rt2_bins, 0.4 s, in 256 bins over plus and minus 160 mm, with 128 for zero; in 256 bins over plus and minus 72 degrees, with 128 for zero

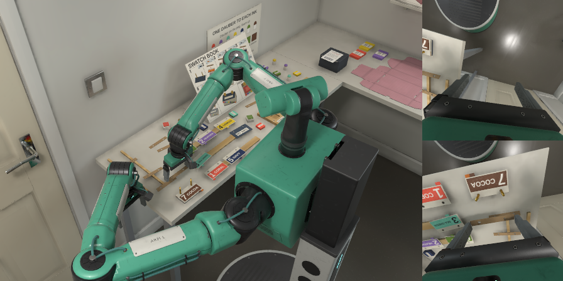R 492 49 877, 18 -2 -98, 11 99 0, 99. L 462 321 912, -1 -1 -100, 0 100 -1, 106. Base. Camera -286 839 2055, 45 -58 -68, -79 -61 0

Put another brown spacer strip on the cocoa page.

0 104 133 124 129 128 129 31 128 128 128 128 128 128 8 128 128 128
